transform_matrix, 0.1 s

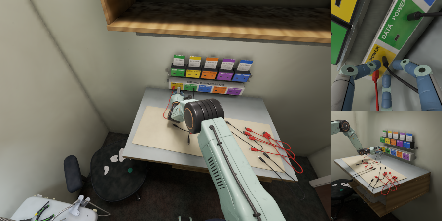R 777 232 902, 99 -1 -14, -14 -1 -99, 28, tips 0 -22 147, 18 11 146, -20 11 147. Base. Head 8 50. Camera 46 221 1555, 64 9 -77, 14 -99 0
matrix: -0.012 -0.141 0.990 0.777 -1.000 -0.011 -0.013 0.232 0.013 -0.990 -0.141 0.902; gripper: 0.028; thumb: 0.000 -0.022 0.147; index: 0.018 0.011 0.146; middle: -0.020 0.011 0.147
base: 0.000 0.000 0.000
head: 0.141 0.871

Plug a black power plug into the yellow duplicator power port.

matrix: -0.016 -0.142 0.990 0.779 -1.000 -0.006 -0.017 0.229 0.009 -0.990 -0.142 0.903; gripper: 0.017; thumb: 0.000 -0.015 0.147; index: 0.014 0.009 0.146; middle: -0.015 0.008 0.147
